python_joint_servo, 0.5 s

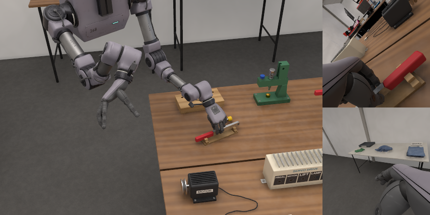R joints 60 0 81 136 103 -82, 722 -307 497, 69 -13 -71, -27 -96 -9, 96, tips 15 -12 123, 26 105 124, 5 106 125, -16 106 122, -40 102 103. L joints 19 -1 67 -3 -43 -11, 607 274 40, 11 15 -98, -98 17 -8, 9, tips 15 -33 125, 21 -58 126, 5 -58 126, -11 -40 66, -27 -38 60. Torso joints 571. Base. Camera 1626 -756 1330, -65 44 -62, 59 81 -4
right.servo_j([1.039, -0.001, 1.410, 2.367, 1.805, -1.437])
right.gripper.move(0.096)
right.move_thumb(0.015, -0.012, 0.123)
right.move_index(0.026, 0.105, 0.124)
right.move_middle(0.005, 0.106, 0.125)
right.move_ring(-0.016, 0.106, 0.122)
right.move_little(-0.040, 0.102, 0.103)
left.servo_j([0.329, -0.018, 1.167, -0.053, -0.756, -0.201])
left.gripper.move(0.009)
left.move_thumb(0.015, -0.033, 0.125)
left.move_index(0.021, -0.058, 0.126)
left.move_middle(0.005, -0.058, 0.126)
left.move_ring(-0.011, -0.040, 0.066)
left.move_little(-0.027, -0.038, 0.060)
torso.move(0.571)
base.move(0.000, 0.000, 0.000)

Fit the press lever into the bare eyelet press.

right.servo_j([1.040, -0.001, 1.408, 2.367, 1.804, -1.437])
left.servo_j([0.324, -0.018, 1.211, -0.052, -0.794, -0.203])
left.gripper.move(0.000)
left.move_thumb(0.018, -0.061, 0.113)
left.move_index(0.020, -0.041, 0.119)
left.move_middle(0.005, -0.043, 0.118)
left.move_ring(-0.011, -0.040, 0.061)
left.move_little(-0.027, -0.038, 0.056)
